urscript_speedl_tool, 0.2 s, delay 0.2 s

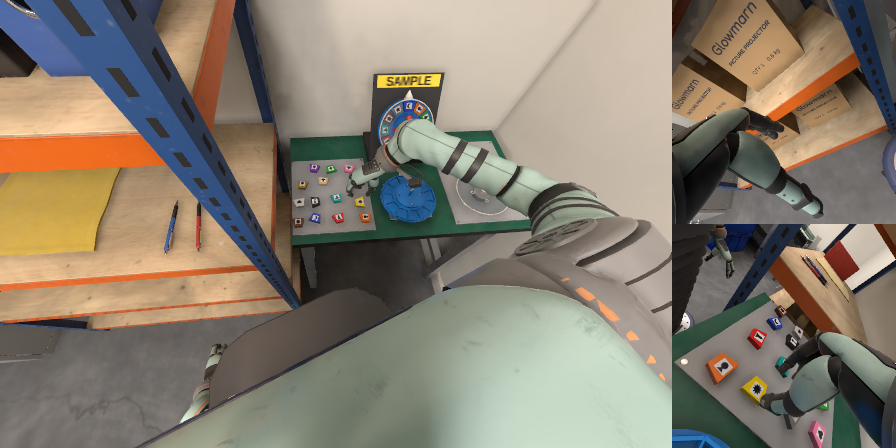R 86 548 368, 0 100 0, -99 0 -11, 20, tips 13 17 105, 13 61 105, 6 36 63. L -280 822 -46, 0 100 0, 42 -1 -91, 81, tips 13 10 103, 18 -89 104, 3 -90 105. Base. Camera 903, 4 89 45, 100 -4 0

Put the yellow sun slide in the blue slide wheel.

speedl(in_tool([0.001, -0.003, 0.004, 0.00, 0.00, 0.00]), a=5) # right
rq_move(194) # right
set_thumb([0.000, 0.000, 0.000]) # right
set_index([0.000, 0.000, 0.000]) # right
set_middle([0.000, 0.000, 0.000]) # right
speedl(in_tool([0.000, 0.000, 0.000, 0.00, 0.00, 0.00]), a=5) # left
rq_move(0) # left
set_thumb([0.000, 0.000, 0.000]) # left
set_index([0.000, 0.000, 0.000]) # left
set_middle([0.000, 0.000, 0.000]) # left
set_base([0.000, 0.000, 0.00])
